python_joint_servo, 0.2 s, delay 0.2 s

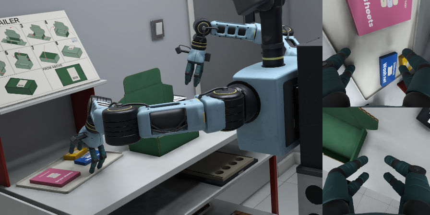R joints 120 51 -99 95 -75 88 -72, 525 -221 1052, 23 11 -97, 43 -90 0, 28, tips 19 -22 131, 19 22 131, -19 22 131, -19 -23 131. L joints 92 59 -95 95 -109 64 42, 611 301 893, 50 1 -87, 87 0 50, 92, tips 19 54 131, 19 -54 131, -19 -51 131, -19 54 131. Torso joints 609. Base. Camera -554 1180 1412, 65 -72 -25, -76 -65 -11
right.servo_j([2.089, 0.893, -1.725, 1.652, -1.310, 1.541, -1.251])
right.gripper.move(0.028)
right.move_thumb(0.019, -0.022, 0.131)
right.move_index(0.019, 0.022, 0.131)
right.move_middle(-0.019, 0.022, 0.131)
right.move_ring(-0.019, -0.023, 0.131)
left.servo_j([1.614, 1.022, -1.661, 1.656, -1.897, 1.111, 0.727])
left.gripper.move(0.092)
left.move_thumb(0.019, 0.054, 0.131)
left.move_index(0.019, -0.054, 0.131)
left.move_middle(-0.019, -0.051, 0.131)
left.move_ring(-0.019, 0.054, 0.131)
torso.move(0.609)
base.move(0.000, 0.000, 0.000)

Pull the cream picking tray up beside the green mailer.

right.servo_j([2.089, 0.891, -1.725, 1.650, -1.311, 1.541, -1.251])
right.gripper.move(0.029)
right.move_index(0.019, 0.023, 0.131)
right.move_middle(-0.019, 0.023, 0.131)
left.servo_j([1.610, 1.283, -1.651, 2.048, -1.924, 1.200, 0.835])
left.gripper.move(0.094)
left.move_index(0.019, -0.056, 0.130)
left.move_middle(-0.019, -0.061, 0.129)
left.move_ring(-0.019, 0.055, 0.131)
